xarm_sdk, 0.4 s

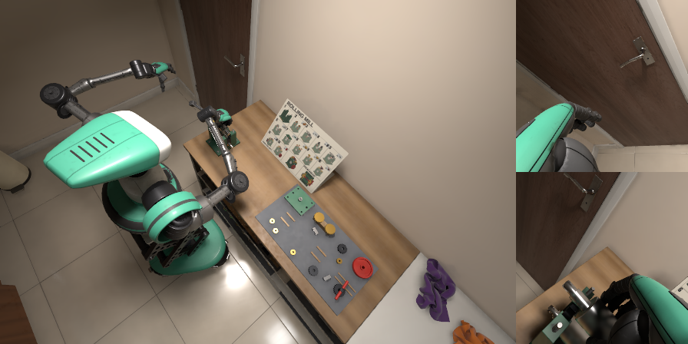R 473 164 158, -1 6 -100, 97 25 0, 37, tips 15 22 125, 21 76 125, 4 72 126, -13 69 122, -27 70 109. L 385 485 257, 18 11 -98, -85 -48 -21, 96, tips 15 12 123, 21 -106 124, 4 -106 125, -13 -107 122, -28 -104 102. Base. Camera 46 -538 1187, 35 31 -88, 76 -64 7
right.set_servo_cartesian([473.3, 164.1, 157.7, 179.8, -3.4, 104.5])
right.set_gripper_position(326)
right.move_thumb(14.8, 22.0, 124.6)
right.move_index(20.9, 75.8, 125.3)
right.move_middle(3.6, 71.9, 125.7)
right.move_ring(-12.9, 68.5, 121.9)
right.move_little(-27.5, 69.7, 109.3)
left.set_servo_cartesian([384.8, 485.5, 257.2, -168.0, 0.4, -60.4])
left.set_gripper_position(850)
left.move_thumb(15.1, 12.0, 123.1)
left.move_index(21.1, -105.7, 124.2)
left.move_middle(4.0, -106.2, 125.3)
left.move_ring(-12.5, -106.9, 121.5)
left.move_little(-28.1, -104.4, 102.2)
base.move(0.0, 0.0, 0.0)

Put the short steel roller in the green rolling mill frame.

right.set_servo_cartesian([472.7, 163.4, 149.0, 179.7, -3.7, 104.1])
right.set_gripper_position(194)
right.move_thumb(16.2, 53.1, 114.5)
right.move_index(20.6, 60.7, 122.4)
right.move_middle(4.1, 60.1, 121.7)
right.move_ring(-12.4, 63.1, 120.3)
right.move_little(-27.1, 70.1, 109.3)
left.set_servo_cartesian([383.9, 485.1, 257.8, -167.9, 0.4, -60.4])
base.move(0.0, 0.2, 0.0)
